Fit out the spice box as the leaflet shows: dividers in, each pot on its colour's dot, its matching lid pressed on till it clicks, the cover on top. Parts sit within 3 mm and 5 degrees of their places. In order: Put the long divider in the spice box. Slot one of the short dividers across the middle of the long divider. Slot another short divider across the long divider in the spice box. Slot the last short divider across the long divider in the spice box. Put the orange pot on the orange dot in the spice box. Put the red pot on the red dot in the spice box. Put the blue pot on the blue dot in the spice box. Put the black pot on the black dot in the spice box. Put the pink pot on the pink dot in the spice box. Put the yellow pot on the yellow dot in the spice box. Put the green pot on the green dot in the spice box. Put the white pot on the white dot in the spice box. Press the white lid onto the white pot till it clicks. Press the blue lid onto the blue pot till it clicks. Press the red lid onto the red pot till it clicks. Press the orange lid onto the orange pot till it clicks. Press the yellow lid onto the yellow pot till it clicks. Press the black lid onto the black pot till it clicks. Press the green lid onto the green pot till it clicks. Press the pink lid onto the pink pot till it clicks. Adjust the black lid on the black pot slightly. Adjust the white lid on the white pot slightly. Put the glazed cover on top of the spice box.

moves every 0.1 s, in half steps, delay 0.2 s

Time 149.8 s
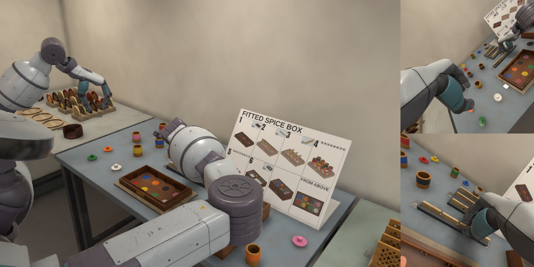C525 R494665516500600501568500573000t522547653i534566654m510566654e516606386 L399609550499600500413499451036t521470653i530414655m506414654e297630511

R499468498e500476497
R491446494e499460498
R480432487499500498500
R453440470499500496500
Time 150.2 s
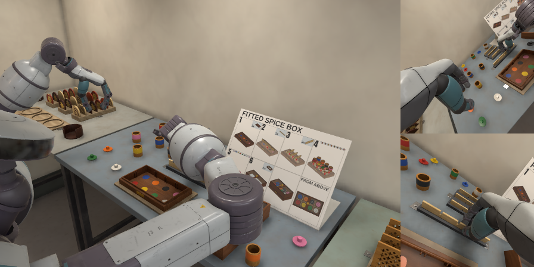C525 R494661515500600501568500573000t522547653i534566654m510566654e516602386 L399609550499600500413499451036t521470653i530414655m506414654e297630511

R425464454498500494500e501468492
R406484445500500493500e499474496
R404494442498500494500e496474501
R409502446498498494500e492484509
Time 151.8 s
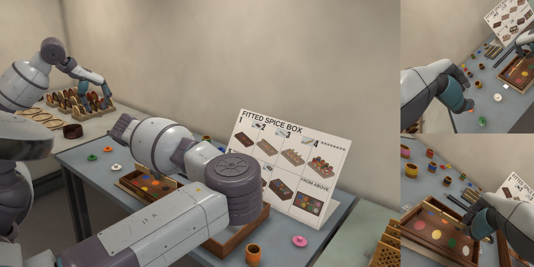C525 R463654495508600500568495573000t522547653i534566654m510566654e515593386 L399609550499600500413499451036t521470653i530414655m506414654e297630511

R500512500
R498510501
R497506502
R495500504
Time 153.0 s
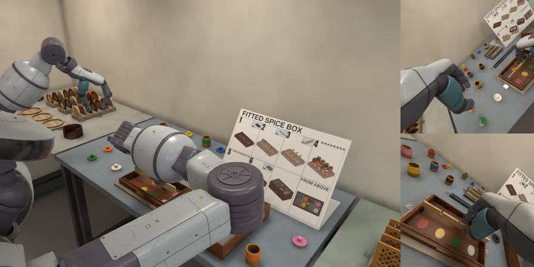C525 R462659496505600504567494574000t522547653i534567654m508566654e516598385 L399609550499600500413499451036t521470653i530414655m506414654e297630511

R502520499
R503522500
R503522500
R500520500
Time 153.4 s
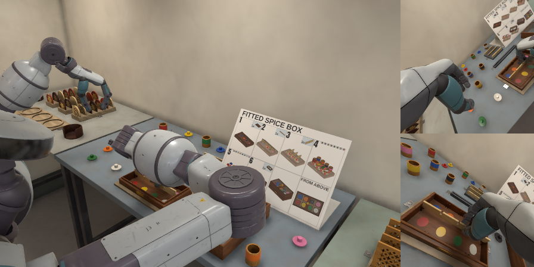C525 R462662496504600504567494574000t522547653i534567654m508566654e516600385 L399609550499600500413499451036t521470653i530414655m506414654e296630511

R500516500
R500508500
hold
R500502500
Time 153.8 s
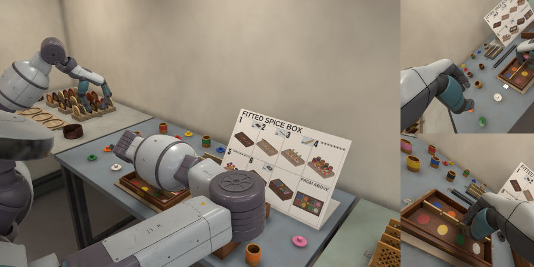C525 R463666496504600504567494574000t521547653i534566654m508566654e517602385 L399609550499600500413499451036t521470653i530414655m506414654e297630511

hold
Rt503521492i497490496m500489495
R500504500t501507498i499497499m500496498
Rt500499500i500501500m499500500
Rm499501500
Ri500501500
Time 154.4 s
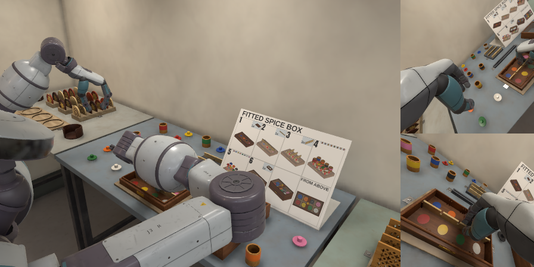C525 R463666496504600504567494574001t521546653i534567655m509567654e517602385 L399609550499600500413499451036t521470653i530414655m506414654e297630511

Rt500500499i500501500m500501500
Rt500498500i500503500m500503500
Rt500493500i500508500m500509500
Rt500491500i500509500m500510499
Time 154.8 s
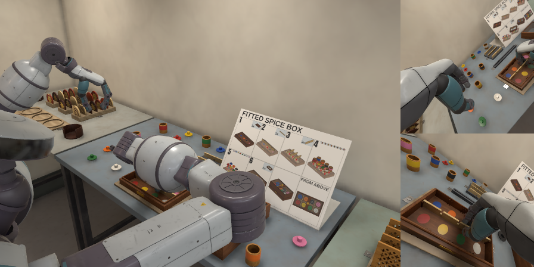C525 R463666496504600504567494574005t521544653i534569655m508569655e517602385 L399609550499600500413499451036t521470653i530414655m506414654e297630511

Rt500494500m501507500
Rt500498500
hold
hold
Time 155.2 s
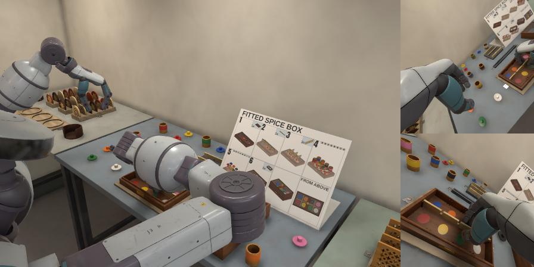C525 R462666496504600504567494574021t521537653i534578655m509578654e517602385 L399609550499600500413499451036t521470653i530414655m506414654e297630511

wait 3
R500482500
R501462502e499474498
R517442512e499464496
R538440527e499466496
R566452548500502503500e499480498
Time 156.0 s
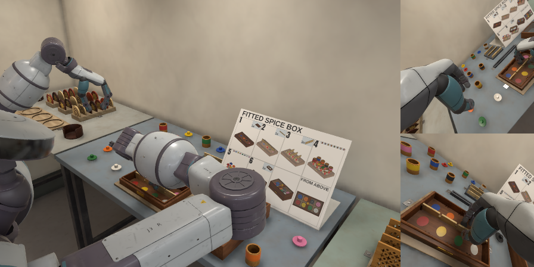C525 R464660496504600504567494574021t521537653i534578655m509578654e516598384 L399609550499600500413499451036t521470653i530414655m506414654e297630511

R585474564498502504500e496496505
R597490570498500504500e496508508
R598496571497500502500e490512517
R598500571498500501500e487512522
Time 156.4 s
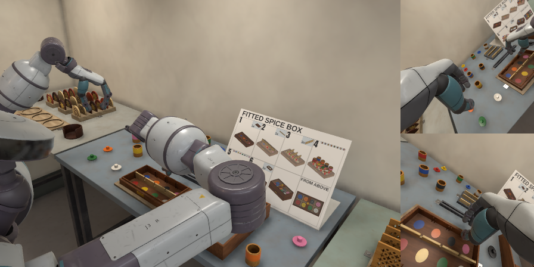C525 R479653508502600502568497573021t521537653i534578655m509578654e516596385 L399609550499600500413499451036t521470653i530414655m506414654e297630511

R596504571498500501500e484514525
R592514566e482516529
R582520559501500502500
R556528541
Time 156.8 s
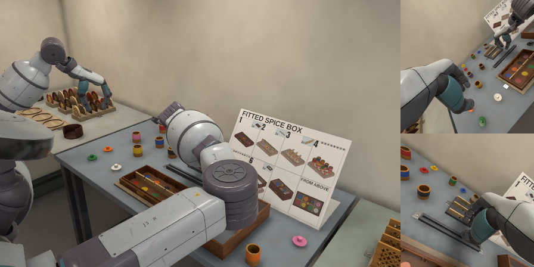C525 R498653522500600500568500573021t521537653i534578655m509578654e512599391 L399609550499600500413499451036t521470653i530414655m506414654e297630511

R532530523
R512522509
hold
hold
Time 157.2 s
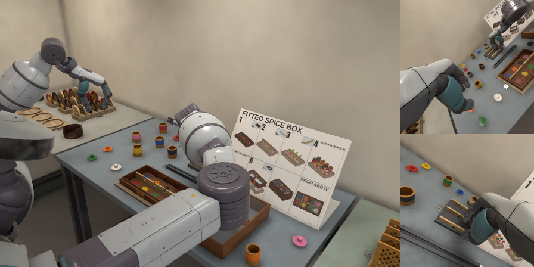C525 R506659528499600500568500573021t521537653i534578655m509578655e510603394 L399609550499600500413499451036t521470653i530414655m506414654e297630511

hold
R498516501t500502500i500498500m500498500
R498530501t500505500i500495500m500495500
R498536501m500495500
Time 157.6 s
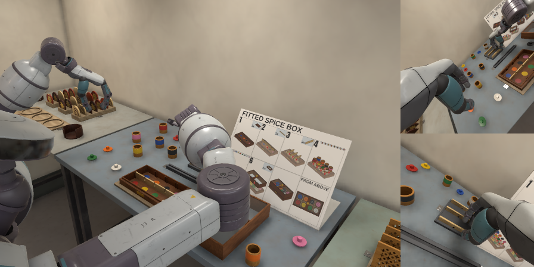C525 R506659528500600501568500573020t521538653i534578655m509578655e510604394 L399609550499600500413499451036t521470653i530414655m506414654e297630511

R500528500t500504500i500495500m500495500e500508503
R499518498t500504500i500495500m500495500
Ri500495500m500495500
Rt500504500i500494500m500495500
